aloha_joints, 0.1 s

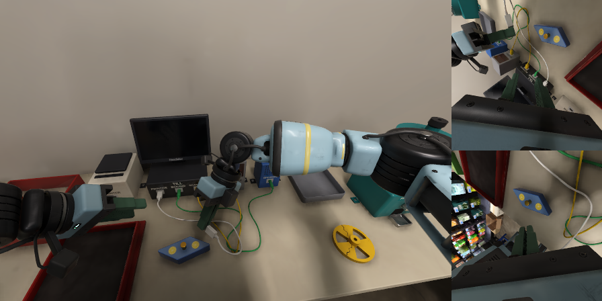R joints 104 22 -96 94 -62 67 23, 400 19 137, -37 43 -82, 54 -62 -57, 3. L joints 126 70 -114 140 -114 38 -87, 407 166 209, 47 -56 -68, -2 76 -65, 34. Torso joints 476. Base. Camera 150 -9 559, 78 -8 -62, -10 -99 0
[2.199, 1.220, -1.997, 2.447, -1.987, 0.657, -1.511, 0.31, 1.811, 0.392, -1.668, 1.643, -1.080, 1.175, 0.399, 0.03, 0.476, 0.000, 0.000, 0.000]

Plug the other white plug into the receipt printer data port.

[2.159, 1.073, -1.974, 2.433, -2.142, 0.680, -1.296, 0.31, 1.792, 0.451, -1.640, 1.650, -1.069, 1.057, 0.523, 0.00, 0.474, 0.000, 0.000, 0.000]
